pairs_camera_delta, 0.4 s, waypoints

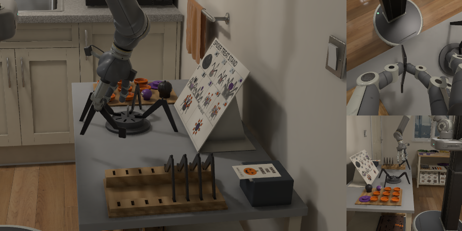R -215 -36 1713, -37 78 51, 36 -38 85, 0, tips 0 -11 174, 30 95 176, 0 11 177, -30 95 176. Base. Camera 781, 3 -93 -37

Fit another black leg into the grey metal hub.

position x=+4 y=-13 z=+48 rotation rx=+0.9 ry=-33.8 rz=-13.2 thumb thumb_x=+0 thumb_y=+24 thumb_z=-14 index index_x=+0 index_y=+0 index_z=+0 middle middle_x=+0 middle_y=-40 middle_z=-25 ring ring_x=+0 ring_y=+0 ring_z=+0 | base forward=+0 left=+0 turn_left=+0.0
